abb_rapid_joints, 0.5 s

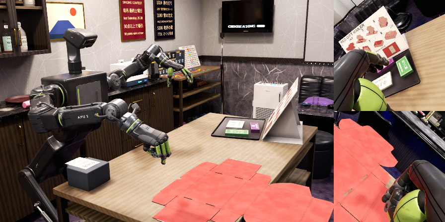R joints 87 43 -75 58 83 -51 3, 704 -314 158, 18 12 -98, 96 19 20, 0, tips 21 44 81, 17 48 125, 6 43 74, -10 40 66, -23 39 60. L joints 18 101 15 131 78 -80 61, 392 366 280, 22 3 -97, -93 -30 -22, 96, tips 15 12 123, 21 -106 124, 4 -106 125, -13 -107 122, -27 -103 103. Torso joints 347. Base. Camera 1269 -1194 592, -51 82 -25, 85 52 -3
T_ROB_R: MoveAbsJ [87.2,42.9,-74.7,57.7,83.5,-51.5,2.7], vmax, fine, tool0;
T_ROB_R: g_MoveTo 0.0;
T_ROB_R: Set_thumb [21.0,44.3,80.7];
T_ROB_R: Set_index [17.1,48.0,124.6];
T_ROB_R: Set_middle [5.7,43.4,74.1];
T_ROB_R: Set_ring [-10.0,40.1,66.0];
T_ROB_R: Set_little [-22.6,39.0,59.7];
T_ROB_L: MoveAbsJ [17.9,101.5,14.6,131.3,78.0,-79.6,61.4], vmax, fine, tool0;
T_ROB_L: g_MoveTo 96.0;
T_ROB_L: Set_thumb [15.0,11.9,123.1];
T_ROB_L: Set_index [21.0,-105.6,124.2];
T_ROB_L: Set_middle [3.7,-106.3,125.3];
T_ROB_L: Set_ring [-12.6,-106.7,121.8];
T_ROB_L: Set_little [-27.4,-102.7,103.1];
Set_torso [347.5];
Set_base [0.0,0.0,0.0];

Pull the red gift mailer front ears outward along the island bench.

T_ROB_R: Set_thumb [20.8,44.4,80.4];
T_ROB_R: Set_index [17.5,48.4,124.4];
T_ROB_R: Set_middle [5.7,43.4,74.0];
T_ROB_R: Set_ring [-10.2,40.3,66.2];
T_ROB_R: Set_little [-22.6,39.1,59.6];
T_ROB_L: g_MoveTo 33.7;
T_ROB_L: Set_thumb [59.1,-101.3,76.0];
T_ROB_L: Set_index [26.6,-143.4,96.8];
T_ROB_L: Set_middle [4.6,-152.0,103.3];
T_ROB_L: Set_ring [-17.0,-139.8,102.3];
T_ROB_L: Set_little [-38.7,-120.1,88.5];
